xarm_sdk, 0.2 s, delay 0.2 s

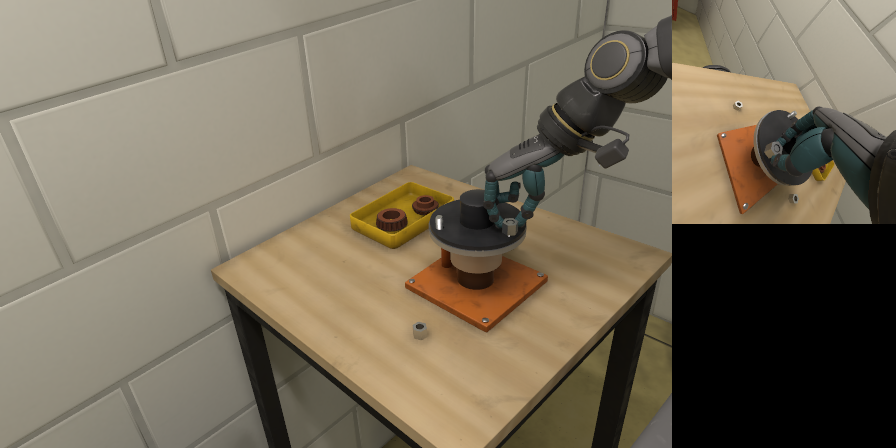R 398 38 128, 0 1 -100, 87 49 0, 2, tips 9 29 103, 15 51 105, 6 37 55. Base. Camera 67 562 504, 69 -52 -51, -65 -75 -12
arm.set_servo_cartesian([397.8, 37.9, 128.4, 179.9, -0.3, 119.6])
arm.set_gripper_position(26)
arm.move_thumb(9.4, 28.8, 103.4)
arm.move_index(14.9, 51.0, 104.8)
arm.move_middle(5.5, 36.8, 54.7)
base.move(0.0, 0.0, 0.0)

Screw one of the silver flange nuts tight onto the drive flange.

arm.set_servo_cartesian([396.7, 40.1, 128.5, 180.1, -0.4, 147.7])
arm.set_gripper_position(64)
arm.move_thumb(9.4, 26.0, 103.5)
arm.move_index(14.6, 54.4, 105.1)
arm.move_middle(5.5, 36.7, 55.0)
base.move(-0.1, 0.1, 0.0)
